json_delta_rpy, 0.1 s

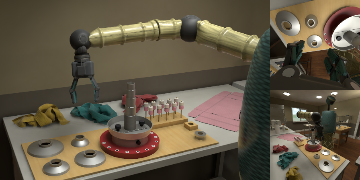R 800 53 230, -24 18 -96, -82 -56 10, 74. Base. Camera -53 1019 715, 51 -79 -33, -84 -55 3

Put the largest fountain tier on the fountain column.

{"arm": {"position": {"x": 10.2, "y": 8.1, "z": -10.0}, "rotation": {"roll": 2.3, "pitch": 0.9, "yaw": -3.5}}}
